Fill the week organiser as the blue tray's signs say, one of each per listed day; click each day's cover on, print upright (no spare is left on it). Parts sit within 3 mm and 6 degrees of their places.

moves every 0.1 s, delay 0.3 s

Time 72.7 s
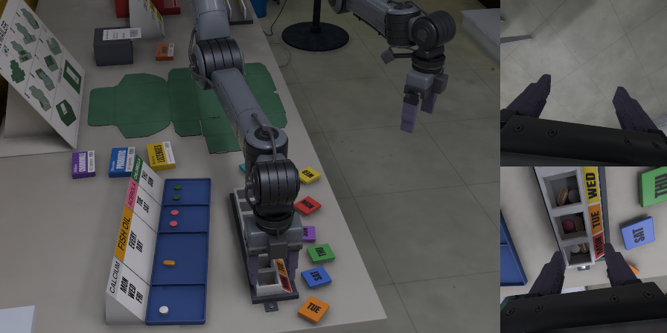C536 R511708447500600500599500517059e484645534 L595688548500600500560500580094e563644631

R515500558500491500500
R516501558500491500500
R516501558501490500500
R515500558501490500500
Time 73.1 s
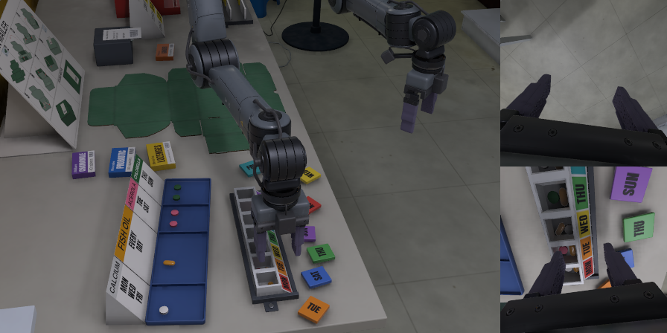C536 R516706466500600500596500528059e479652551 L595688549500600500560500580094e563644631

R515500558500490500500
R516501559500490500500
R516501558501490500500
R515500557501490500500
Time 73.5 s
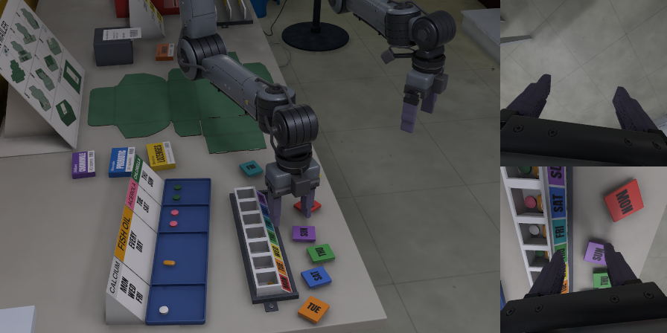C536 R523706495500600499590501544059e470655568 L595688548500600500560500580094e563644631

R515501556501491500500
R514505553500491500500
R510512538500493500500
R506518522501495499500
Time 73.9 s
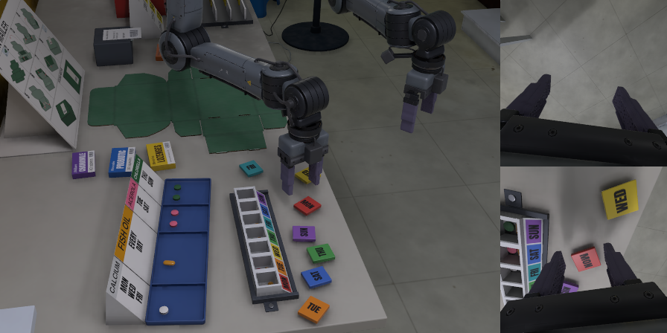C536 R529707518500600500583501555059e459654577 L595688548500600500560500580094e563644631

R503519509
R501515503500499500500
R500508499
hold
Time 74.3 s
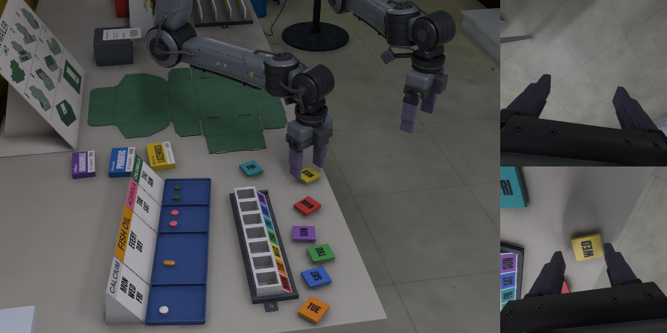C536 R533712532500600500578500563059e456653579 L595688548500600500560500580094e563644631

hold
hold
R500500500500500500478
hold
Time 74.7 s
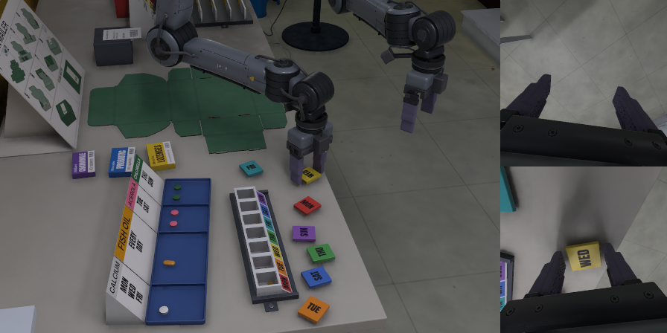C536 R533715532500600500578500563059e456653579 L595688548500600500560500580094e563644631

hold
hold
hold
hold
R500497500
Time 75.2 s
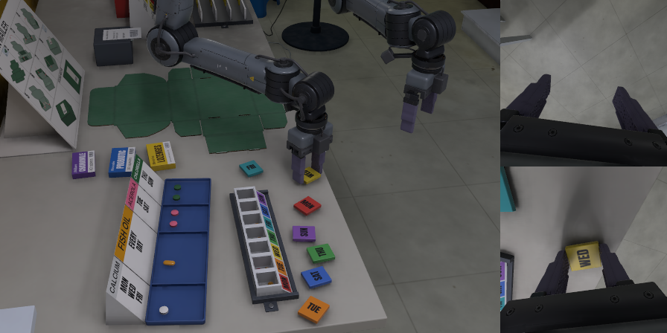C536 R533715532500600500578500563045e456653579 L595688548500600500560500580094e563644631

R499485499500502500500
R497473494500504500500
R491471479500506500500
R484477462500509500500
R478488449501512500500
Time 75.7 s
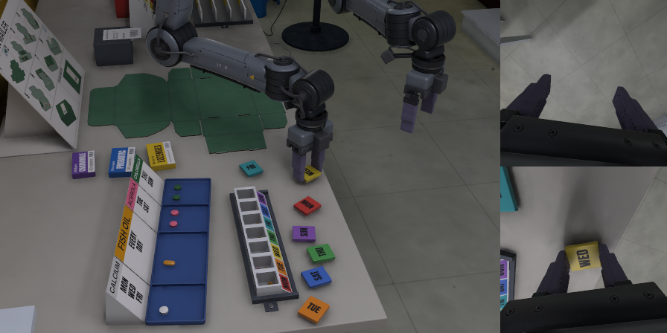C536 R533711532500600500579500562045e455653578 L595688549500600500560500580094e563644631

R475496442500513500500
R474500439499513501500
R473500438499513501500
R473500438500513500500
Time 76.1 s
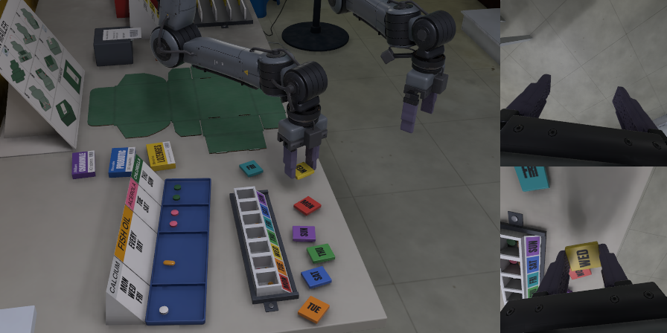C536 R524703511501600501588499547045e462654576 L595688548500600500560500580094e563644631

R474500439500513500500
R475501442499512501500
R477502447499511501500
R484506465499508500500
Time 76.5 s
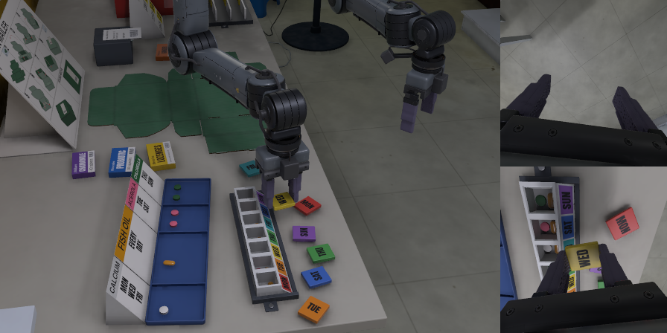C536 R513703487501600501595499531045e472654564 L595688548500600500560500580094e563644631

R493510483499504500500
R498508495
R499503499
hold
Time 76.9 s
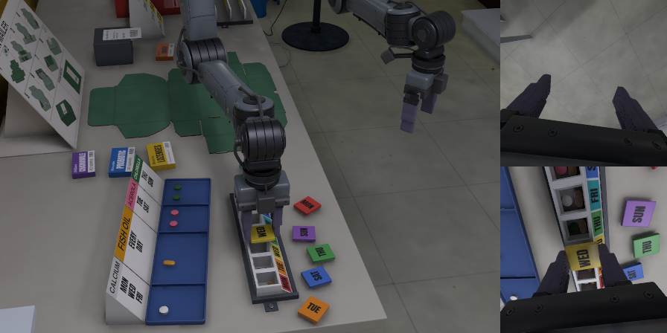C536 R505705468500600501599499517045e476653553 L595688548500600500560500580094e563644631

hold
R500502500
R500504500
R501506500
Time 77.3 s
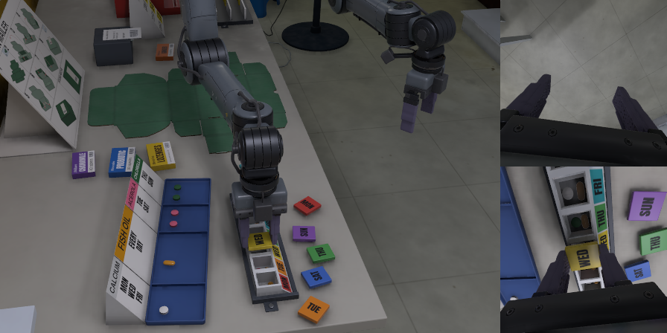C536 R505706467500600500599500516045e475653553 L595688548500600500560500580094e563644631

R500509501
R499513504
R498517506
R497518507
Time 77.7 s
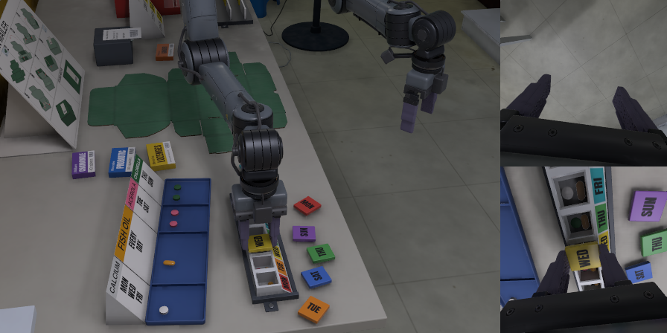C536 R505708467500600500599500517045e476653553 L595688548500600500560500580094e563644631

R498516507
R499508504
R500501501
R500500501
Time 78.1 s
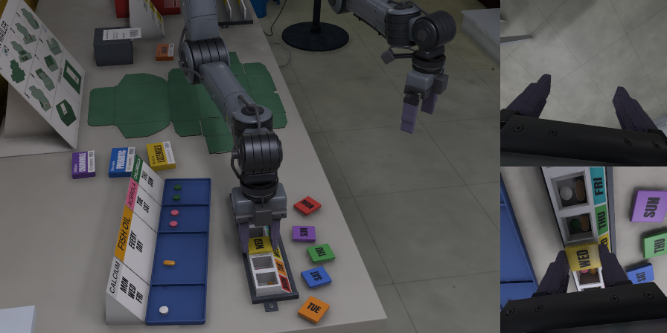C536 R505709467501600499599500517045e476653554 L595688548500600500560500580094e562643631

R500499500
hold
hold
hold
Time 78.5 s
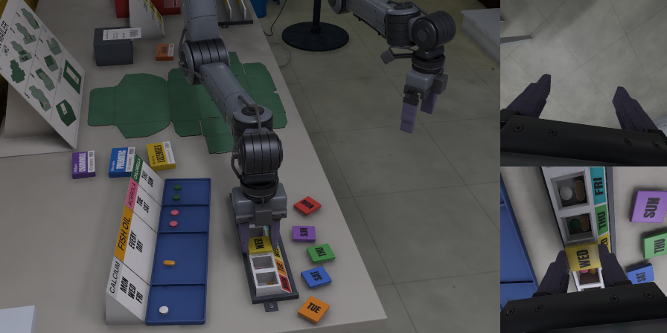C536 R505709467500600499599500516045e476653553 L595688548500600500560500580094e563644631

R500500500501500500514
hold
hold
hold
hold
